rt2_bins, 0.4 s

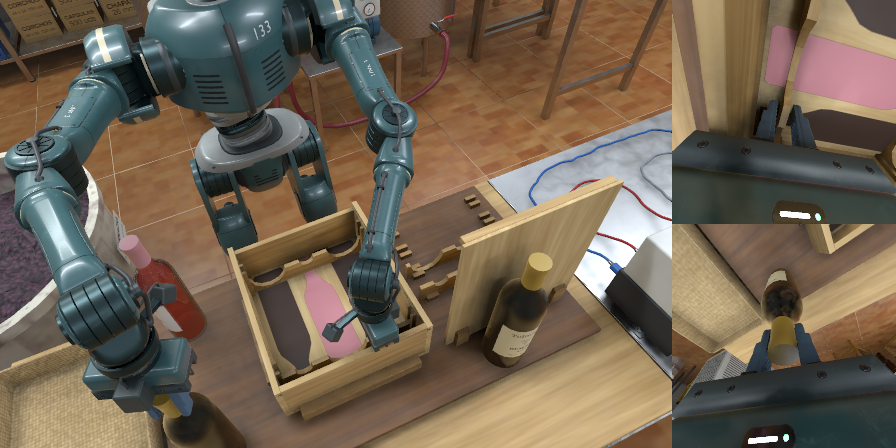R 661 -272 284, 13 -5 -99, 33 94 0, 30. L 594 52 63, 0 0 -100, -100 0 0, 20. Base. Camera 948 -95 876, -61 18 -77, 39 92 -9

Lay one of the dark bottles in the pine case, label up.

0 128 128 128 128 128 128 255 127 128 163 128 128 128 209 128 128 128
